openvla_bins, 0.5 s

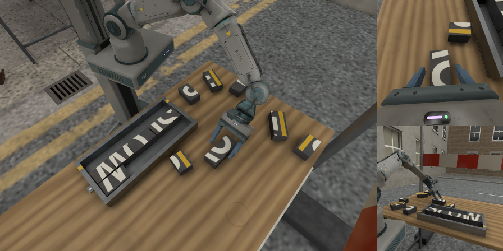R 119 78 722, -44 81 39, -71 -58 40, 77. Base. Camera 698, -2 -56 -83

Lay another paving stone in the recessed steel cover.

128 128 128 127 129 128 95 128 128 128
